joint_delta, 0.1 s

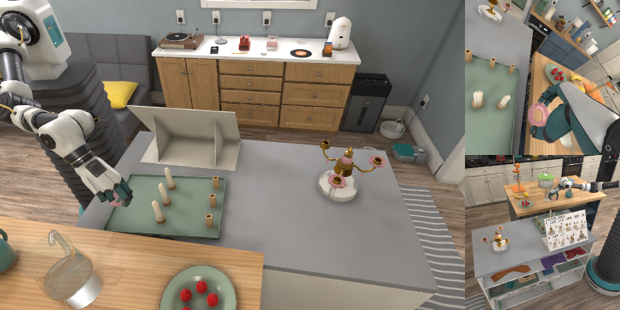R joints 28 59 61 44 -65 11, 446 -723 209, 0 0 -100, 82 -57 0, 48, tips 16 12 124, 24 75 125, 7 75 125, -10 42 56, -22 41 51. Torso joints 462. Base. Camera 756 -1218 798, 3 74 -68, 100 -6 -3

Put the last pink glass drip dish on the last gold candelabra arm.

R499499503498500502486t501522497i499490498m500489497r500499500l500500500 B502502500
